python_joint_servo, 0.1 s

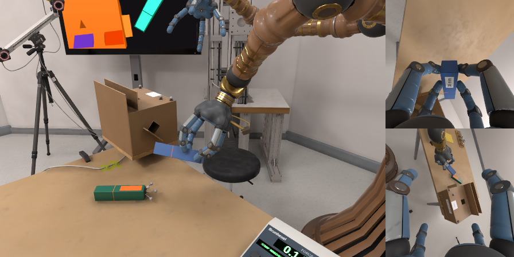R joints 49 80 -54 85 107 -91 47, 772 -237 479, 15 69 -70, 98 -17 5, 195, tips 0 -110 179, 109 0 179, 0 109 179, -109 0 179. L joints 24 105 -123 108 -120 75 -149, 756 167 150, 50 36 -79, -49 87 9, 49, tips 0 35 178, 34 -3 177, 3 -34 177, -34 2 177. Torso joints 256. Camera 685 965 590, 8 -91 -41, -100 -8 -1
right.servo_j([0.862, 1.394, -0.942, 1.486, 1.869, -1.585, 0.815])
right.gripper.move(0.195)
right.move_thumb(0.000, -0.110, 0.179)
right.move_index(0.109, 0.000, 0.179)
right.move_middle(0.000, 0.109, 0.179)
right.move_ring(-0.109, 0.000, 0.179)
left.servo_j([0.424, 1.840, -2.143, 1.882, -2.088, 1.301, -2.608])
left.gripper.move(0.049)
left.move_thumb(0.000, 0.035, 0.178)
left.move_index(0.034, -0.003, 0.177)
left.move_middle(0.003, -0.034, 0.177)
left.move_ring(-0.034, 0.002, 0.177)
torso.move(0.256)

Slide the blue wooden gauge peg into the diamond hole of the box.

left.servo_j([0.332, 1.861, -2.179, 1.876, -2.107, 1.344, -2.680])
left.gripper.move(0.034)
left.move_thumb(0.001, 0.025, 0.174)
left.move_index(0.020, 0.010, 0.171)
left.move_middle(-0.010, -0.020, 0.170)
left.move_ring(-0.021, -0.010, 0.171)
